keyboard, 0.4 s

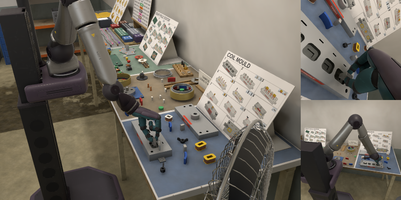R -13 646 932, 15 93 -34, 95 -5 29, 0, tips 15 37 124, 16 57 125, 7 45 63, -10 42 56, -22 41 51. Base. Camera 706, -2 46 89, 100 4 0

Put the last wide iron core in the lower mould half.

> f1 w1
